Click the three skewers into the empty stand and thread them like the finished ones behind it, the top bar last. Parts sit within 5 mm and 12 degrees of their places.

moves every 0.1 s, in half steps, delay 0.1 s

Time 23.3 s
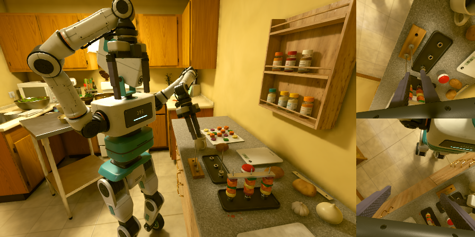C520 R459530396499600500553500585128e393498389 L521597442529590469574499568026e519521534

hold
hold
hold
L504522494
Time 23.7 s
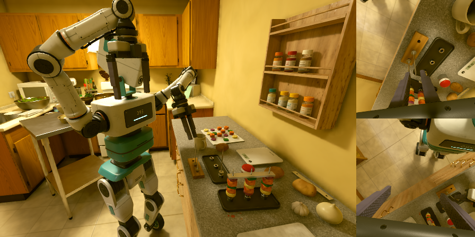C520 R459530396499600500553500585128e393498389 L518598443529591469574500568026e519521534

L510548488
L514568484500498500500
L516580482
L514586484498500500500e520528462
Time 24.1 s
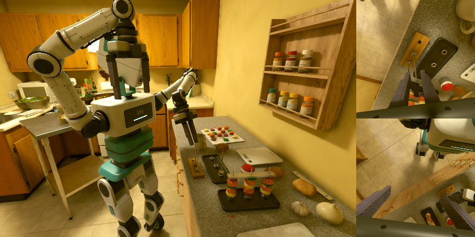C520 R459530396499600500553500585128e393498389 L520608441529591470573500568026e522524530

L510584488e518528464
L504576494
L502564498
L500546500
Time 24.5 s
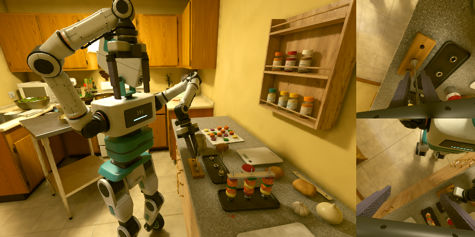C520 R459530396499600500553500585128e393498389 L522628438529591469573500568026e527533521

L500530500
L500514502
hold
L500500500
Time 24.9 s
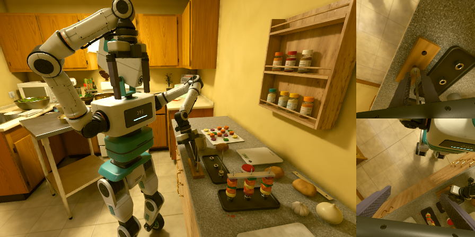C520 R459530396499600500553500585128e393498389 L522633438529591469573500568026e529535519

L500500500500500500474
hold
hold
hold
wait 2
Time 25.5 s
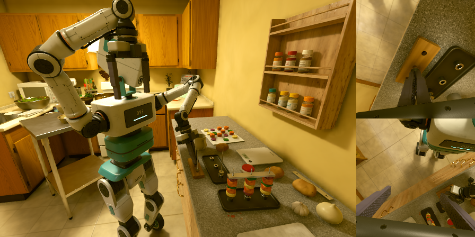C520 R459530396499600500553500585128e393498389 L522633438529591469573500568004e529535519

hold
hold
L500472500
L504442500
L522426500500498500500
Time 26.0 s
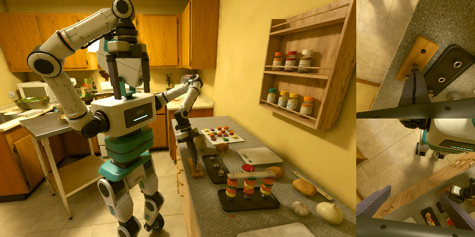C520 R459530396499600500553500585128e393498389 L523629438529591469573500568004e528534520

L544426498500496500500e484472536
L570444499500494500500
L588470499500494500500
L596500499500494500500
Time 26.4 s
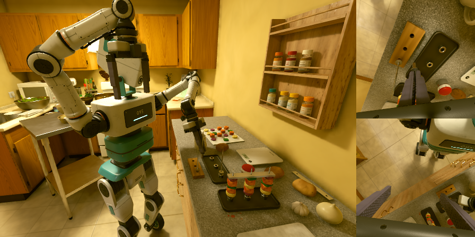C520 R459530396499600500553500585128e393498389 L537615438529591470571501571004e526530529

L590522501500492498500
L562536500500494498500
L530542498e510518488
L510530500e504506490
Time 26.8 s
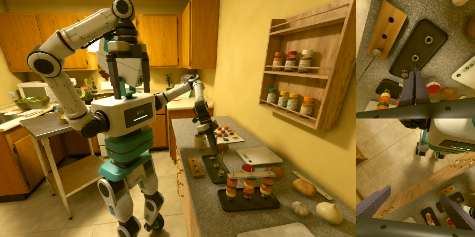C520 R459530396499600500553500585128e393498389 L551622438531591471568500573004e529536528

L502510500
hold
hold
L498516498e508518500
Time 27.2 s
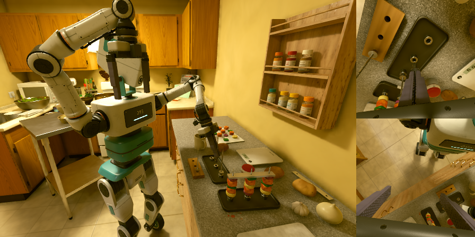C520 R459530396499600500553500585128e393498389 L551623438531591471568500573004e529536528

L498532498e514534498
L500532500e512530500
L500520500e506514498
hold
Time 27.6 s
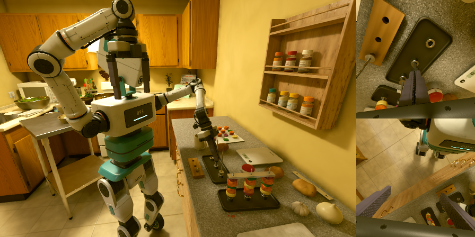C520 R459530396499600500553500585128e393498389 L551629438531591471568500573004e531541527

L498504500
hold
hold
L500510500
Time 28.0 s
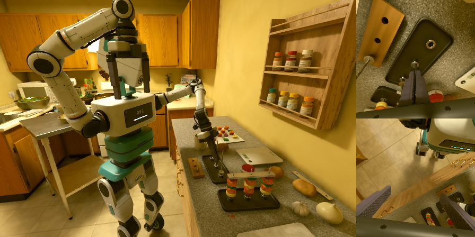C520 R459530396499600500553500585128e393498389 L551630438531591471568500573004e531541527

L498522500
L498524500
L498522498
L498528500
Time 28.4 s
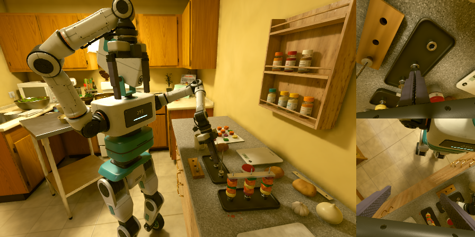C520 R459530396499600500553500585128e393498389 L551633438532590471568500574004e532543526

L498536500
L498536500
L498536500
hold
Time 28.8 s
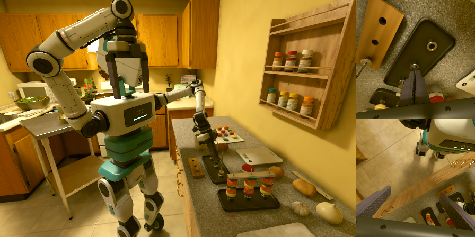C520 R458530397500600500553500585128e393498389 L552633438533590470568500574004e532543526

hold
L496526500
L498516500
L498506500
L498498500
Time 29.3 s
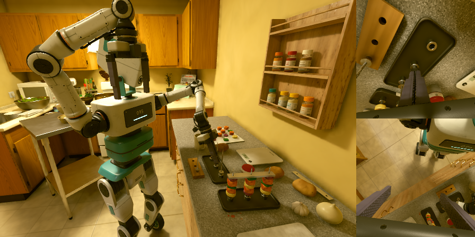C520 R459530396499600500553500585128e393498389 L552633438532590470568500574004e532543527

L498496500
hold
hold
L498496500502500502522
hold
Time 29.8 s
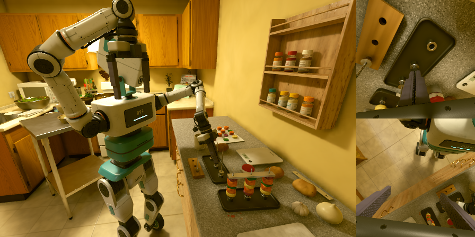C520 R459530396499600500553500585128e393498389 L551633438532590471568500574004e532543527

hold
hold
hold
hold
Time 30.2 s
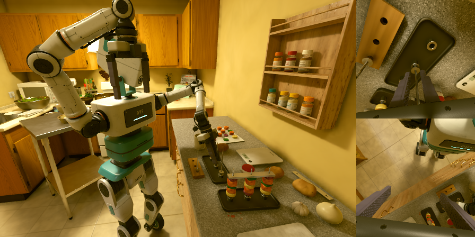C520 R459530396499600500553500585128e393498389 L551632438531591471568500574026e532543527

hold
hold
L500474500
L500446500
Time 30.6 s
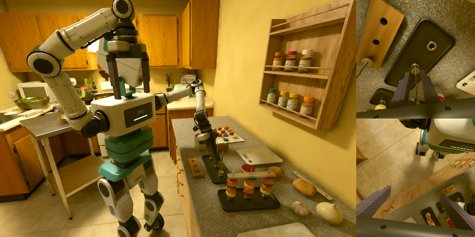C520 R459530396499600500553500585128e393498389 L551630438531591471568500573026e532542527

L500422500e484464514
L500410500e482460514
L500404500e482464514
L500404500e482468512
